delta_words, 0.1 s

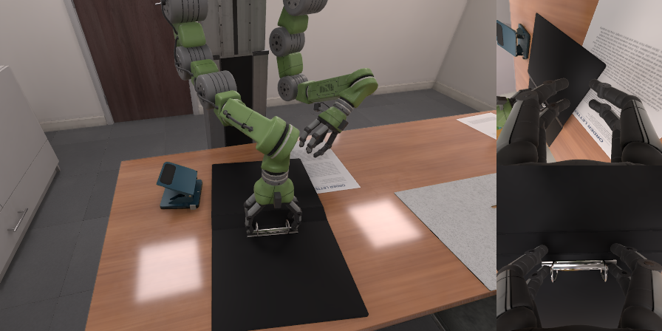R 58 549 481, 0 100 -1, 99 0 11, 95, tips 18 -55 147, 18 56 146, -18 56 146, -18 -57 147. L 201 500 751, -59 75 -29, 61 65 45, 31, tips 18 23 147, 18 -24 147, -18 -23 147, -18 24 147. Camera 571, 0 60 80, 100 1 0

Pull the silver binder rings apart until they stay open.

R up 1 near 2 tipaway 0 close 20t500510500i500488500m500487500r500512500 L left 27 down 3 near 16 tipaway 2 ccw 6 tipright 4 close 9t500494500i500505500m500506500r500495500
